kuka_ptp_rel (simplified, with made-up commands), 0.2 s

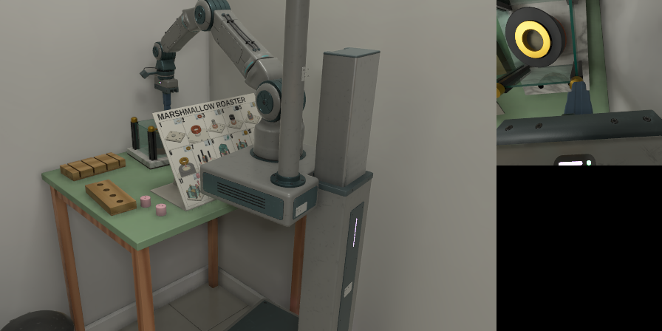R joints 11 51 -1 70 1 59 -89, 687 -131 164, 1 -1 -100, 97 -23 1, 0. Torso joints 595. Base. Camera -640 1029 617, 57 -73 -37, -78 -62 2

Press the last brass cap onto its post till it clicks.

PTP_REL {A1 -0.07, A2 -1.21, A3 0.01, A4 0.25, A5 0.02, A6 1.21, A7 0.29}
GRIP(0.4)
